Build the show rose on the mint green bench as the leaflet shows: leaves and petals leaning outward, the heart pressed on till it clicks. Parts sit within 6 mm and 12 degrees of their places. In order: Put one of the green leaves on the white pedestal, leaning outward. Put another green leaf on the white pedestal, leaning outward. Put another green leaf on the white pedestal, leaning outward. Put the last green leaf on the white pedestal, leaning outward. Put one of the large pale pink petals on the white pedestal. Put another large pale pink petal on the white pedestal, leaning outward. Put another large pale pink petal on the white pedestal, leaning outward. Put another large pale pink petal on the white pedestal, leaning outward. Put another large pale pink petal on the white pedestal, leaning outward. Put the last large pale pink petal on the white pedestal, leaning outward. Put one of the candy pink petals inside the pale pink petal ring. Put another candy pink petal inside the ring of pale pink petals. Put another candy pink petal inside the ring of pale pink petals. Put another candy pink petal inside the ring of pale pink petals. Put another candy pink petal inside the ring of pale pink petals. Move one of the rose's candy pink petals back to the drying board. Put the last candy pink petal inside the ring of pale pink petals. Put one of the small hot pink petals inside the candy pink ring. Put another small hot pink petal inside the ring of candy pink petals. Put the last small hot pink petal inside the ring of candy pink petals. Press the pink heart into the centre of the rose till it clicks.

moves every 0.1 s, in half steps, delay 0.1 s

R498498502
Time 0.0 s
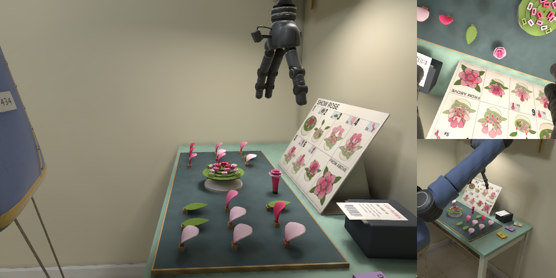C514 R548520436500600500470500595153t500408677i515590678m485590678e495413340

B499504500
B496516500
R495496505 B492530500
B489543500
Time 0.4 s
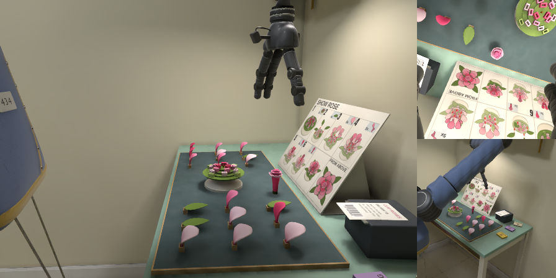C514 R546521439499600501470499595153t500408677i515590678m485590678e494413343

B488551500
B487555499
B486553500
B488548500
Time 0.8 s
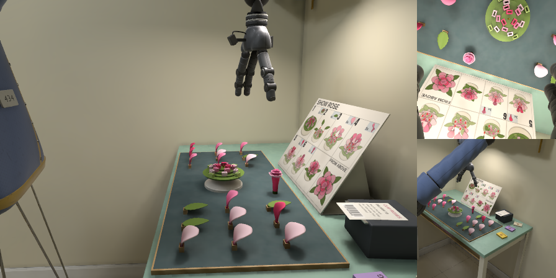C514 R533520460500600500470500595153t500408677i515590678m485590678e483413362

B491538500
B494524500
hold
hold
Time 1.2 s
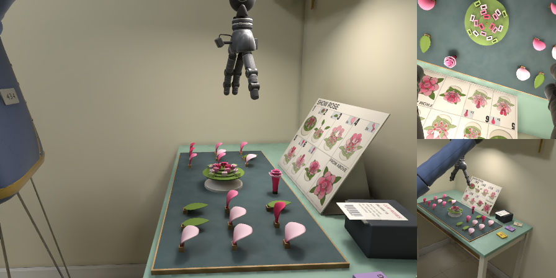C514 R526520472500600500470500596153t500408677i515590678m485590678e474414375

hold
hold
hold
hold
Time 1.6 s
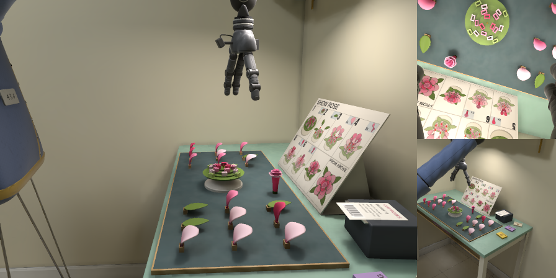C514 R527520471499600500470499595153t500408677i515590678m485590678e474414375

hold
hold
hold
hold
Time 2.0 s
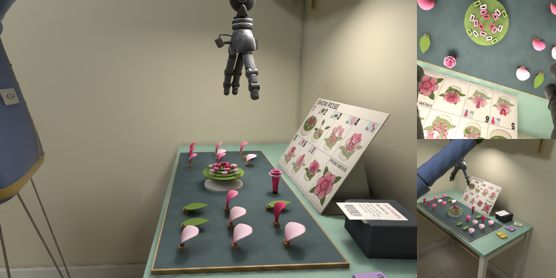C514 R526520471500600500470500595153t500408677i515590678m485590678e474413375

hold
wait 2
Re508500502
R498498502e510496500
Re512496501
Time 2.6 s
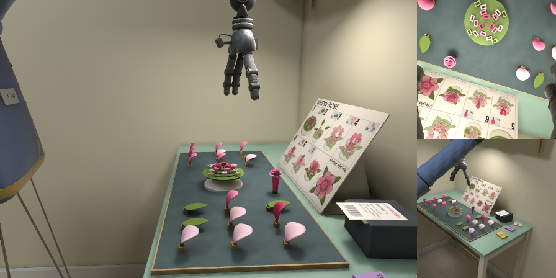C514 R526520471499600500470500595153t500408677i515590678m485590678e474413375

Re512498501
Re510494500
R496498499e512492501
Re515490499
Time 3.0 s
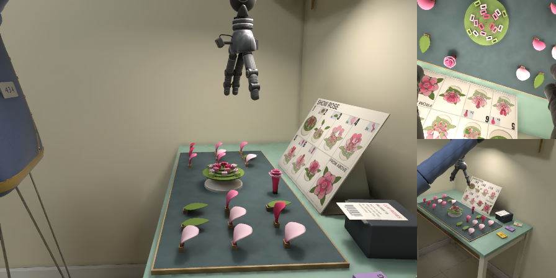C514 R527520471499600500470500596153t500408677i515590678m485590678e476411375

Re514490501
Re516490501
Re516488501
Re516486501
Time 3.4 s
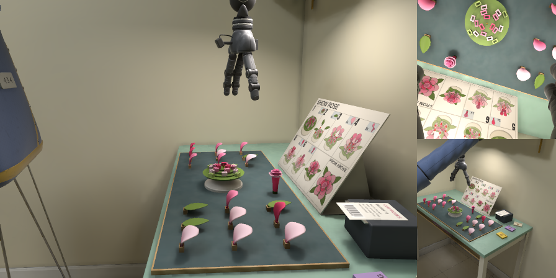C514 R526521471499600500470500595153t500408677i515590678m485590678e478408375

R498498502e516488501
Re516488501
Re516488501
Re516488501
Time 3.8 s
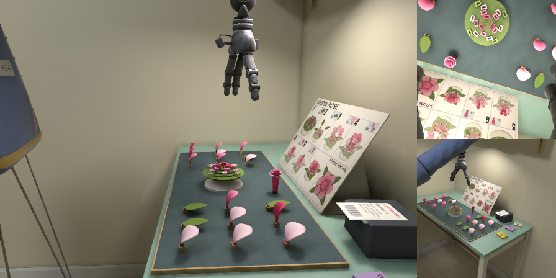C514 R527520471499600500470500596153t500408677i515590678m485590678e481404375

R496498501e516488501
Re516488501
Re516486503
Re516486503
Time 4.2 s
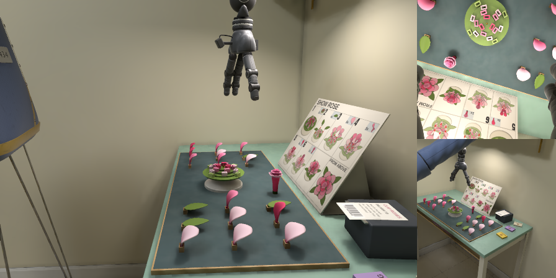C514 R526521471499600500470500596153t500408677i515590678m485590678e484400375

Re516488503
Re516488503
Re516486503
Re516486503
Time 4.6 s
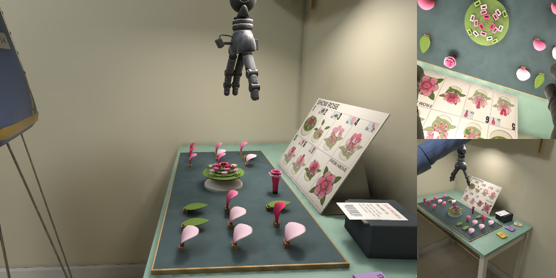C514 R526520471499600500470500596153t500408677i515590678m485590678e486396376

Re515486505
Re515488505
Re515488505
Re513486505
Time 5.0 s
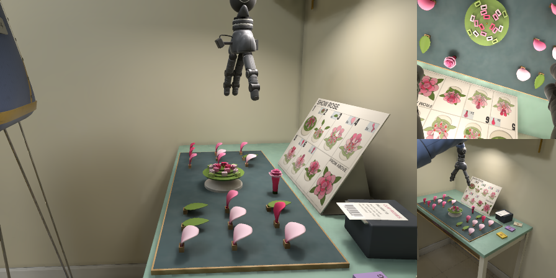C514 R526520471499600500470500596153t500408677i515590678m485590678e489392377

Re513488505
Re513490505
Re513488505
Re513486507
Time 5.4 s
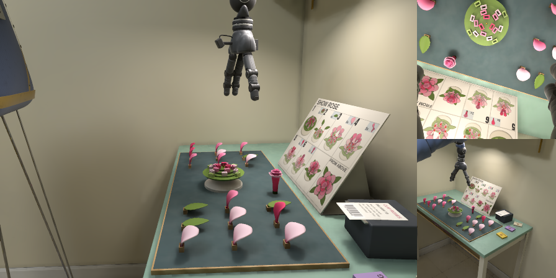C514 R526520471499600500470500596153t500408677i515590678m485590678e492388378

Re513488507
R498496502e511492504
Re509494504
Re507496504
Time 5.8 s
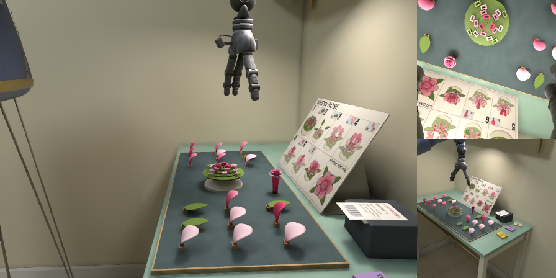C514 R526520471499600500470500596153t500408677i515590678m485590678e494384379

Re505496503
Re505498503
hold
Re503502503
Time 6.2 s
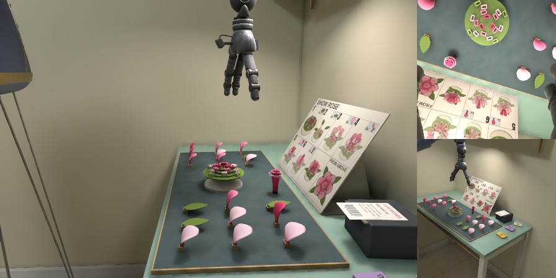C514 R526520471499600500470500596153t500408677i515590678m485590678e495382380

hold
hold
hold
hold
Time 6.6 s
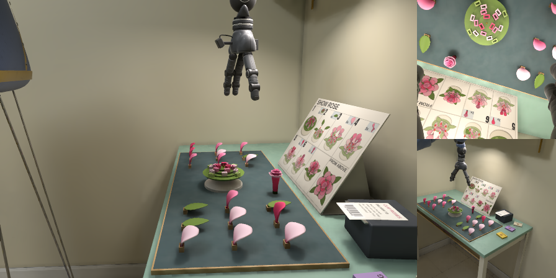C514 R526520471499600500470500596153t500408677i515590678m485590678e495382380

R498498498500502500500t500506500i500494500m500494500e507516495
R500504492500506500500t500512500i500488500m500488500e510528482
R504512480500510498500t500511500i500489500m500489500e513544468
R508520471500514498500t500510499i500490499m500490499
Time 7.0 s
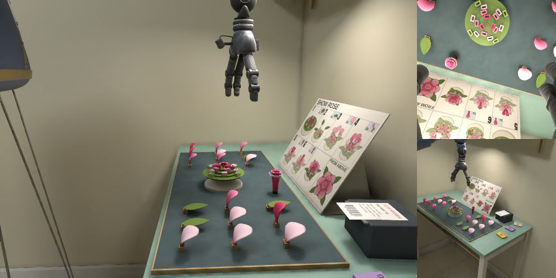C514 R527521470500600500473500596142t500417677i515581679m485581679e496384378

R511524468502518498500t500507499i500489499m500489499
R511524468500518498500t500506500i500489500m500489500
R509524465500518498500t500506500i500488500m500488500
R509526465500518498500t500507500i500487500m500487500
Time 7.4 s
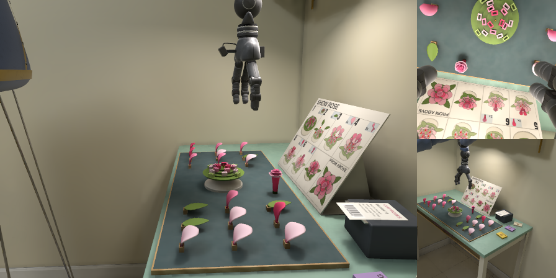C514 R530527462501600501486499599120t500426677i515568678m485568678e497391370

R509526465502520498500t500508500i500488500m500488500
R512524464503520497500t500508500i500488500m500488500e500522469
R512526464500520498500t500508500i500488500m500488500
R511526466500518498500t500509500i500488500m500488500
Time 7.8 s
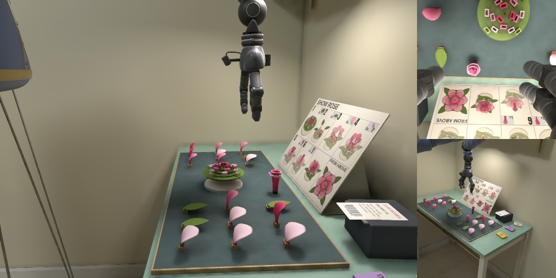C514 R533533454502600502500498600096t500435677i515554678m485554678e497396363

R511524468500518498500t500509500i500488500m500488500
R511524466501518496500t500510500i500488500m500488500
R512524464501520496500t500510500i500490500m500490500
R509526465500520498500t500511500i500495500m500495500
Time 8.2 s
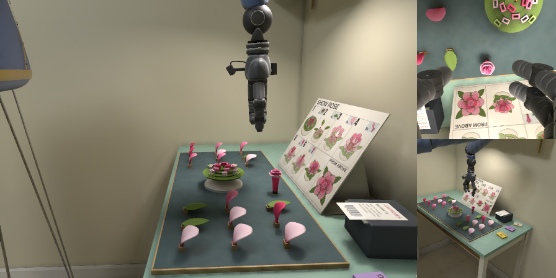C514 R536539446504600502514497599071t500446677i515539678m485539678e497401357

R509524465500518498500t500512500i500496500m500496500e499522477
R511524466501518496500t500512500i500498500m500498500e498520479
R511524466501520496500t500502500i500496500m500497500
R511526466500520498500t500510498i500490498m500490498
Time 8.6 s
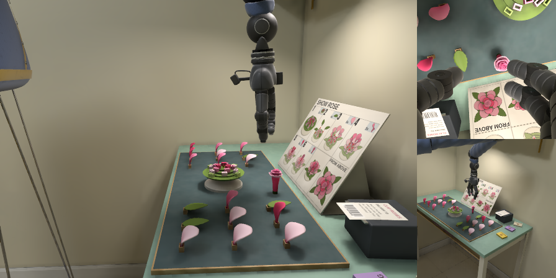C514 R539545439506600502528496596052t500460677i515535678m485535678e497405351

R512526464500518498500t500502500i500499500m500499500
R511526466500518498500t500511498i500495499m500495499
R509528465500518498500t500500501i500505501m500505501
R509530469500518498500e499526485
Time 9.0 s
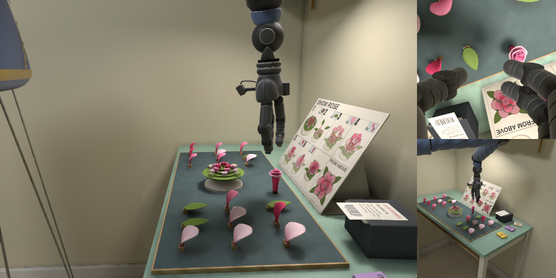C514 R542552431507600502542496591041t500467676i515530677m485530677e496410346

R508532473499516496500
R507534475499514496500e499544484
R507538477500512498500e498558479
R507540479500510498500e499552485
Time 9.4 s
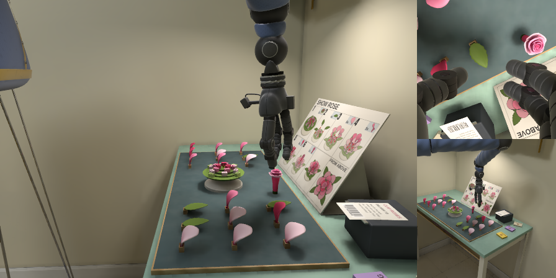C514 R544560425509600501552495585047t500465677i515534678m485534678e495416342

R503542486500508498500
R500542492500506498500
R499540496
R498534500
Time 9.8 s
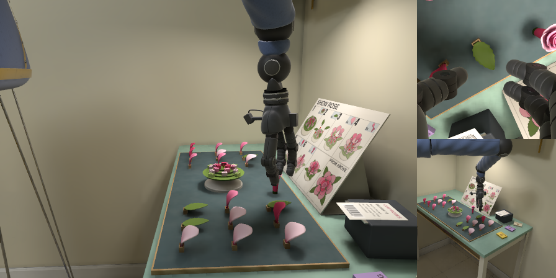C514 R545570421509600500556495582047t500465677i515534678m485534678e495425340

R498524502
R498514502
R498502502
hold
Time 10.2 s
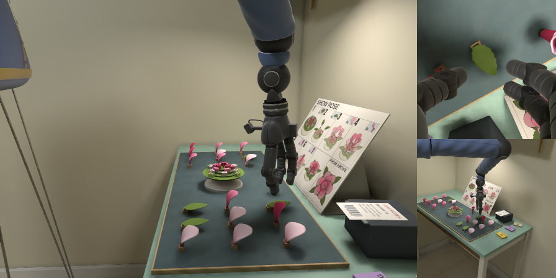C514 R546575421509600500556494582047t500465677i515534678m485534678e496429341

hold
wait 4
R495494503
hold
hold
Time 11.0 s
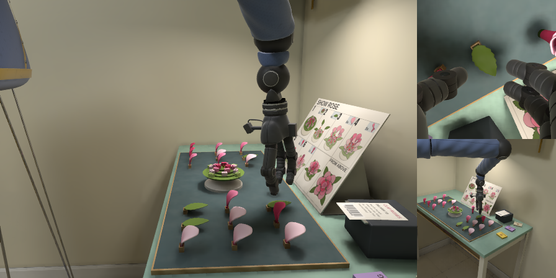C514 R545574422509600500556494582047t500465677i515534678m485534678e496429341

hold
R498508502
R498522502e505514513
R498542502
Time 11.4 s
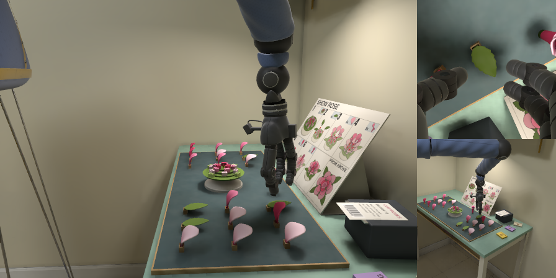C514 R545576422509600500556494582047t500465677i515534678m485534678e496429341

R499550504e501562506
R498546500498502500500e498564502
R497532497
R498516502
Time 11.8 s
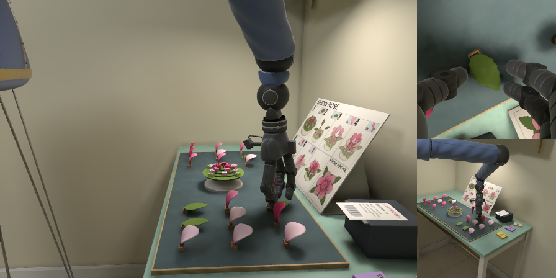C514 R546586422509600499557495582047t500465677i515534678m485534678e496438343

R498508502
hold
hold
hold
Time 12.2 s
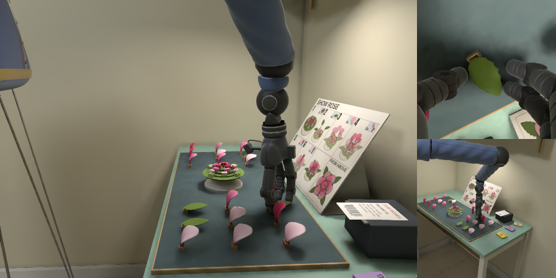C514 R546588422509600499557495582047t500465677i515534678m485534678e496440344

Rt500505500i500495500m500495500
hold
Rt500505500i500495500m500495500
Rt500505500i500495500m500495500
Rt500500499i500495500m500499500
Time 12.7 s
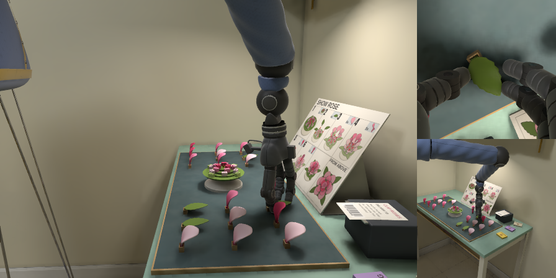C514 R546588422509600500557495582039t500469677i515529678m485530678e496440343

Ri500495500
Ri500495500
Ri500495500m500500499
Rt500499501i500495500
Rt500502500i500498499m500497499
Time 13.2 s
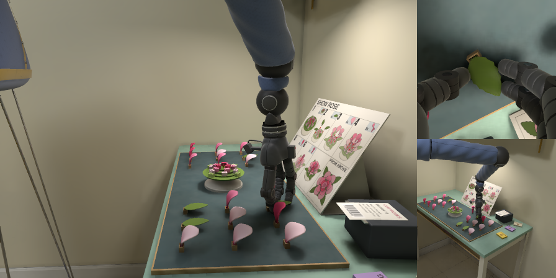C514 R546588422509600500557495582037t500468676i515523678m485530678e496440343

Rt500508498i500496498m500493499
Rt500511497i500494498m500491499
Rt500508498i500495498m500494499
Ri500494498m500494499
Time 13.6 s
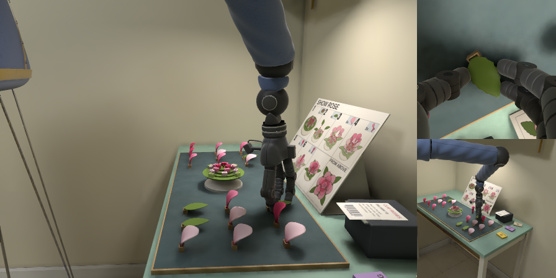C514 R546588422509600500557495582034t500469676i515522678m485528678e496440343

Rt500509498i500493498m500493498
Rt500510497i500492498m500492498
Rt500511497m500491498
R498496502502498500500
R497496503503492503500
R497492503503492503500i500492497
R498484502502496502500
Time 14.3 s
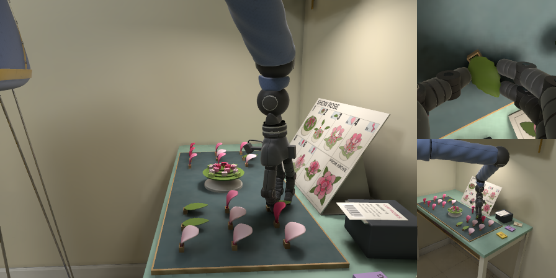C514 R546588422509600501555494584033t500470676i515522678m485527678e496440343

R498472502500504500500
R497462503500516500500
R497446503500524500500
R498426502500530498500e498470489
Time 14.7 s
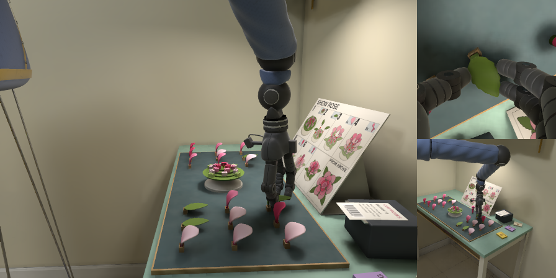C514 R546584422508600502557494582033t500470676i515522678m485527678e495438341

R489420514500532498500e499468494
R474426537500534500500
R458450563498534500500e513490535
R448476581498534500500e519502555
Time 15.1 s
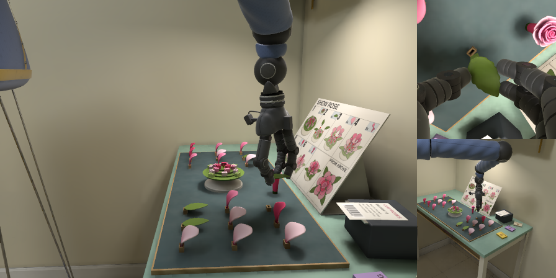C514 R543569425509600500575493566032t500470676i515522678m485527678e495432339

R442494588498532500500e521512566
R441498586498532500500e520518570
R449500575498532498500e516518561
R459504559500532498500e512524552
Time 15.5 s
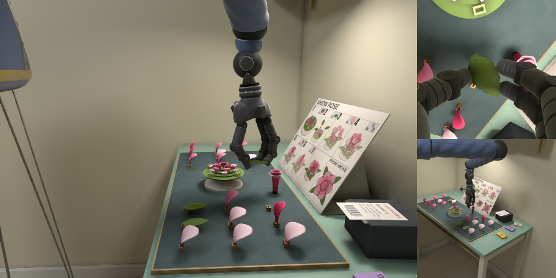C514 R532566443510599497589492546032t500470676i515522678m485527678e499433352

R472506537500530500500e508518539
R486506519500524500500
R494504507500516500500
hold
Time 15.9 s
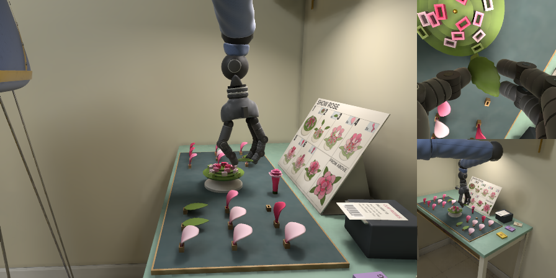C514 R526567451510599495596492525032t500470676i515522678m485527678e501436360

hold
hold
R500504502500498498500
R502512502
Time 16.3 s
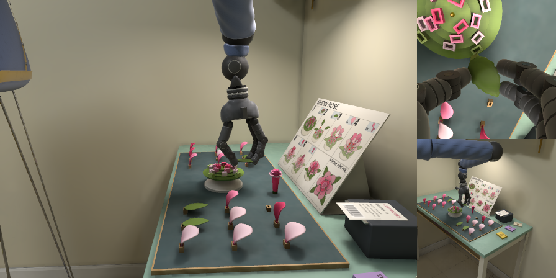C514 R526568452510599495597492523032t500470676i515522678m485527678e501436361

R502518500500498500500
R500520500
R498518502
R498514502
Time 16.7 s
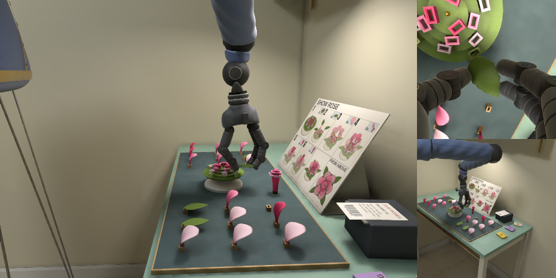C514 R527572451510599495597492524032t500470676i515522678m485527678e501439361

R498510502
R498510502
R498510502
R496510501
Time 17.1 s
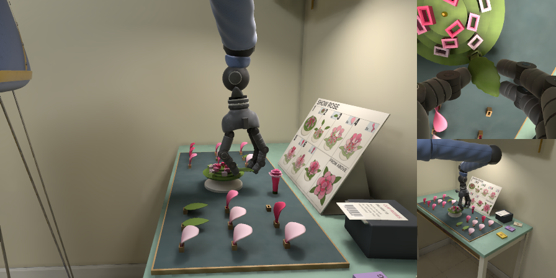C514 R527575451510599495597492524033t500470676i515521678m485527678e501441362

R498508502
R498504502
hold
hold
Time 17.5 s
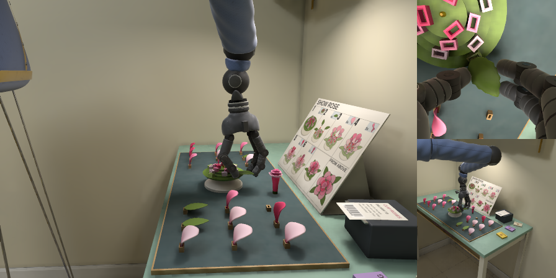C514 R527577451510599495597492524032t500470676i515522678m485527678e501443362

Rt500508498i500495499m500494498
R500498502t500503499i500498499m500498499
Rt500499500i500501500m500501500
Rt500498500i500502500m500502500
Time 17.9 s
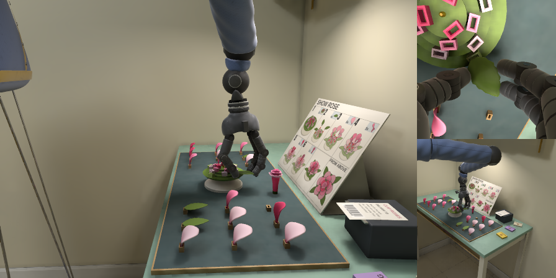C514 R527577452510599495597492524034t500469676i515522678m485528678e501443362

Rt500497500i500503500m500503500
R498496502t500497500i500503500m500503500
R498492502
R498486502t500499500i500506500
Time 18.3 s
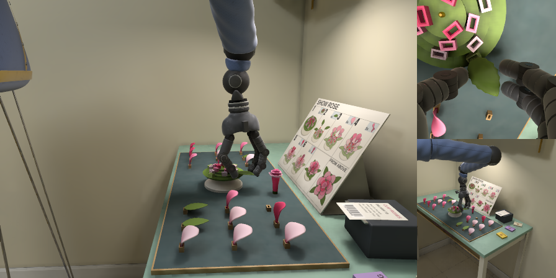C514 R527577452510599495597492524040t500466676i515525678m485531678e501443362

R498474500t500502500i500506500e500486498
R495462497498498500500t500502500e501474496
R480450479500490500500t500501500i500503500
R464448456500482500500
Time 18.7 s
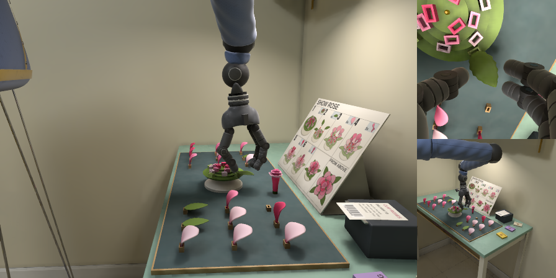C514 R527571451510599495596491525042t500467676i515531678m485532678e501439362

R446464425500470502500
R433486404498462502500e471482396
R426498394497458503500e464488390
R426500396499458504500e457490387
